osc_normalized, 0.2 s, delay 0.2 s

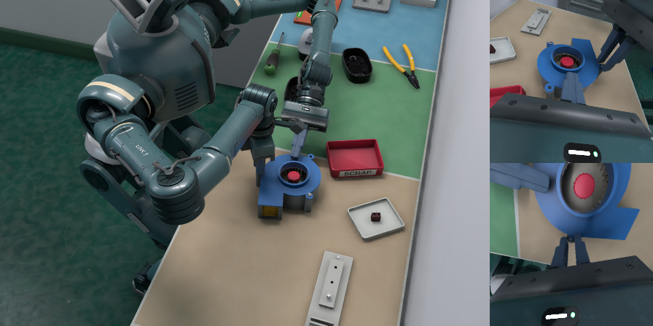R 326 -87 71, 0 0 -100, 61 -79 0, 14. L 388 -14 70, 12 -89 -45, -99 -13 -1, 0. Base. Camera 685 -856 1062, -30 58 -76, 90 44 -2

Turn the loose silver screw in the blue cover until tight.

[0.000, 0.001, -0.002, 0.000, 0.000, 0.161, 0.82, 0.000, 0.000, 0.000, 0.000, 0.000, 0.000, 1.00, 0.000, 0.000, 0.000]
